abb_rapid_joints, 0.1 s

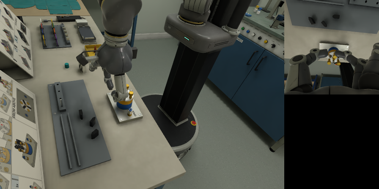R joints -28 37 -9 92 -10 60 98, 614 216 954, 0 -1 -100, -13 -99 1, 18, tips 0 -22 158, 30 124 157, 0 19 160, -30 122 159. Torso joints 774. Base. Camera 841 601 1357, -51 -55 -66, -81 56 16
MoveAbsJ [-28.1,37.1,-9.2,91.9,-9.5,60.3,97.8], vmax, fine, tool0;
g_MoveTo 18.4;
Set_thumb [0.0,-22.3,158.2];
Set_index [30.3,124.0,157.5];
Set_middle [0.0,19.4,160.0];
Set_ring [-30.3,122.1,159.3];
Set_torso [774.0];
Set_base [0.0,0.0,0.0];

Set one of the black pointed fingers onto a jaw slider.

MoveAbsJ [-22.7,40.6,-4.0,87.4,-13.1,60.8,77.3], vmax, fine, tool0;
g_MoveTo 18.7;
Set_thumb [0.0,-21.9,158.3];
Set_index [30.3,123.7,157.6];
Set_middle [0.0,19.7,160.8];
Set_ring [-30.3,125.6,155.9];
Set_base [0.2,0.1,0.0];
